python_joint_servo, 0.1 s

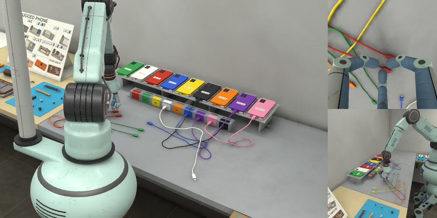R joints -29 46 102 -4 28 81, 429 245 33, -1 0 -100, 67 -74 -1, 16, tips 0 -16 132, 14 8 133, -14 8 133. Torso joints 312. Base. Camera -861 -740 1019, 74 41 -53, 48 -87 0
arm.servo_j([-0.501, 0.796, 1.785, -0.078, 0.492, 1.409])
arm.gripper.move(0.016)
arm.move_thumb(0.000, -0.016, 0.132)
arm.move_index(0.014, 0.008, 0.133)
arm.move_middle(-0.014, 0.008, 0.133)
torso.move(0.312)
base.move(0.000, 0.000, 0.000)

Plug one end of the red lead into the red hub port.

arm.servo_j([-0.505, 0.864, 1.747, -0.084, 0.463, 1.314])
arm.move_thumb(0.000, -0.015, 0.132)
arm.move_index(0.013, 0.008, 0.133)
arm.move_middle(-0.013, 0.009, 0.133)
